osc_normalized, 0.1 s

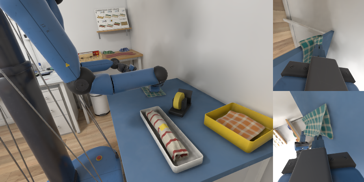R 510 33 61, 9 79 -60, -21 -58 -79, 2. L 512 250 51, 81 -8 -59, 58 -5 81, 2. Base. Camera 275 -685 397, 18 89 -42, 97 -24 -10

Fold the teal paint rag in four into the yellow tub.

[-0.017, 0.000, -0.027, -0.006, -0.015, 0.009, 1.00, -0.013, 0.002, -0.024, 0.002, -0.009, 0.005, 1.00, 0.000, 0.000, 0.000]
